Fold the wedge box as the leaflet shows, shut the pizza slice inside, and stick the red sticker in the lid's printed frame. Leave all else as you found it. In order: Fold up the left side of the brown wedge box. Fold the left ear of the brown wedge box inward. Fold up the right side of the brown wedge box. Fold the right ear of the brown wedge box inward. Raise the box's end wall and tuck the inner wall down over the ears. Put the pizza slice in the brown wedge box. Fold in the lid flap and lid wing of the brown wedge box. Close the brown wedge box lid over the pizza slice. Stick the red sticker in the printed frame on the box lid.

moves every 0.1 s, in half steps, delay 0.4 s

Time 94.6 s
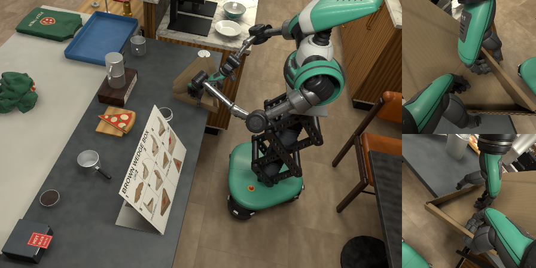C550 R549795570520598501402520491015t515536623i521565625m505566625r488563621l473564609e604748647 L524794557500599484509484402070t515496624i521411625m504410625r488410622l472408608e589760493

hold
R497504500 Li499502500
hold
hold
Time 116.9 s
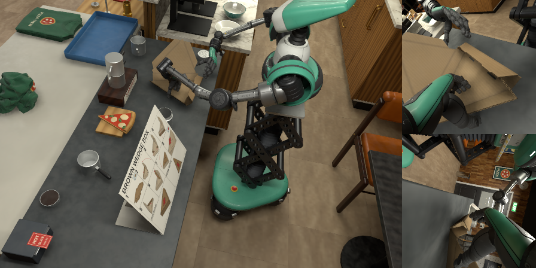C550 R528787606426550455548493412096t515488623i521606624m504606625r488607622l472603603e624735673 L491794567490598482454480413070t515496624i521411625m504411625r488410622l472408608e547742505

L505524491495476503500
L508526491493466502500m501497501
L508526491493464502500i499497501
L508526494493464502500i499496501
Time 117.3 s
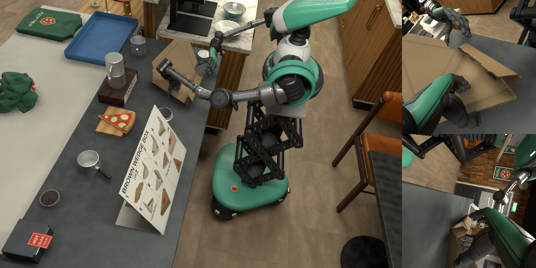C550 R528787605426550455548493412096t515488623i521606624m504606625r488607622l472603603e624735673 L491794567491598484454482413070t515496624i521411625m504411625r488410622l472408608e547743505

L508526494492464501500i499494500
L510528495493464499500i498493500
L511528496493462499500i498492499m500498501
L513528498492462501500i498490499
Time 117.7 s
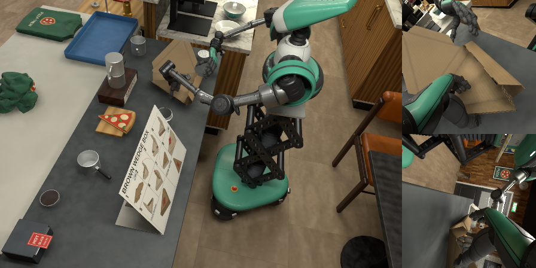C550 R529786605426550455548493412096t515488623i521606624m504606625r488607622l472603603e624735673 L493794566494598483474482405069t515496624i522414625m504410625r488410622l472408608e550748499

L513528498490462499500t504498500i498489499
L513528498491462498500t505497501i498488499m498499502
L511528499491462498500i499487499
L508528499491472498500t506496501m498500502
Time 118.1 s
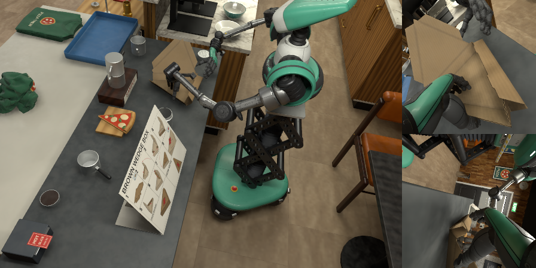C550 R528786605426550455548493412096t515488623i521606624m504606625r488607622l472603603e624735673 L495794566499599483497483402071t512498624i521416626m505409624r488410622l472408608e553753494

Lt507496501i500487499
Lt508496501m497500502
L503530497i501488498m497501502
Lt508498501i501489499m497500502
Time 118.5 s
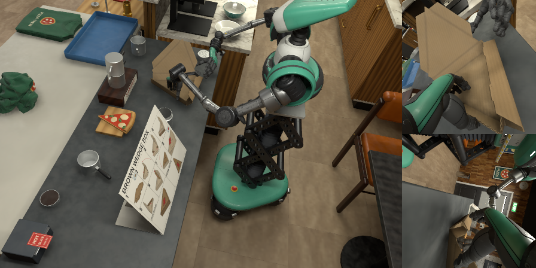C550 R529786605426550455548493412096t515488623i521606624m504606625r488607622l472603603e624735673 L497794567503599483520483404072t511498624i520413625m505409625r488410622l472408608e555756492

Lt504496501i501499500m499501501r500505500l500505501
Lt503490500i501507500m500502500
L504530495t503483500i500511501m500503500
L504530495490496496500t504478499i500513500m500504500
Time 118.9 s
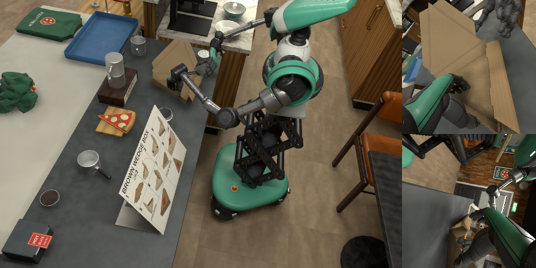C550 R529786605426550456548493412096t515488623i521606624m504606625r488607622l472603603e624735673 L498794567503599484522483404072t512497624i520409625m504410625r488410622l472408608e556756492

Lt504484500i500511501m500503500
Lt504489500i500509501r500502500l500502500
Lt504494500i500508501m500499500
Lt504496500i500507500l500501500
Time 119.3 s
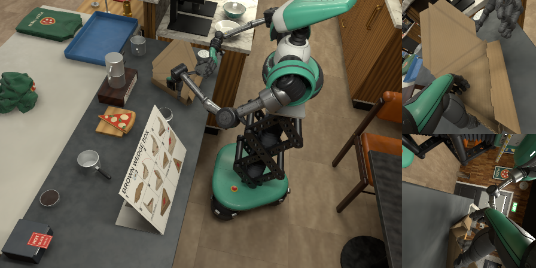C550 R528787605426550456548493412096t515488623i521606624m504606625r488607622l472603603e624735673 L497794567503599484523484404069t512495624i521409625m504411625r488415622l472413609e556756492

Lt504498500i500506500m500498500
Lt504498501i500505501
Lt504498500i500504501
Lt504498501m500497501
hold
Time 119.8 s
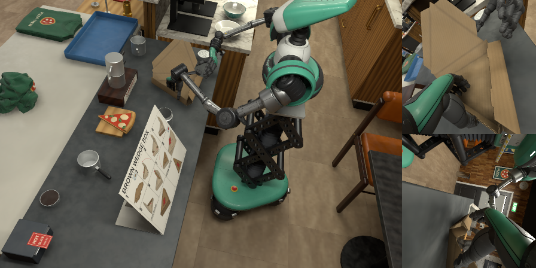C550 R528786605426550456548493412096t515488623i521606624m504606625r488607622l472603603e624735673 L497795567504599484524484404068t511494624i521409624m504414625r488416622l472415609e556756492

Lt504499501
R489504491500498506500 Li500503501
R479508476499494513500
R476508460501502514500
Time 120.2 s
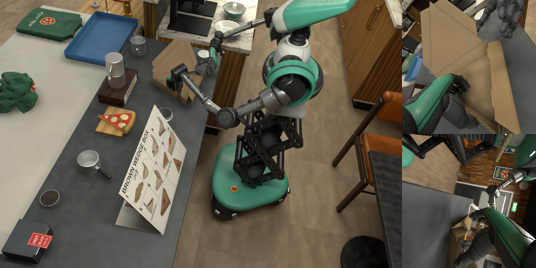C550 R528786605426550456548493412096t515488623i521606624m504606625r488607622l472603603e624735673 L497795567504599484524484404070t511496624i521409624m504413625r488416622l472415609e556756492

R484502449505518510500
R492500442508526507500 Lt504499500
R496500444509526508500
R495502445511522509500
